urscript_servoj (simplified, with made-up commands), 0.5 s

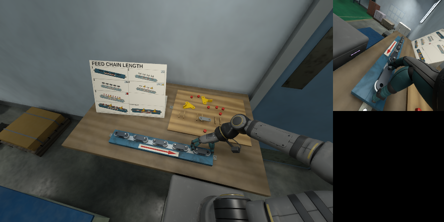R joints 80 50 82 131 -14 52 -71, 305 70 901, -24 1 -97, 4 100 0, 81, tips 13 -6 105, 20 89 104, 5 86 106. Torso joints 536. Base. Head 13 50. Camera 14 176 1504, 62 14 -77, 23 -97 0
servoj([1.3991, 0.8644, 1.4318, 2.2880, -0.2461, 0.9060, -1.2347])
rq_move(0)
set_thumb([0.013, -0.006, 0.105])
set_index([0.020, 0.089, 0.104])
set_middle([0.005, 0.086, 0.106])
set_torso([0.536])
set_base([0.000, 0.000, 0.0000])
set_head([0.2287, 0.8772])

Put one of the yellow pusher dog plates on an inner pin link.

servoj([1.4226, 0.8233, 1.4635, 2.2386, -0.2006, 0.8421, -1.1516])
rq_move(30)
set_thumb([0.013, 0.000, 0.104])
set_index([0.020, 0.080, 0.105])
set_middle([0.005, 0.079, 0.105])
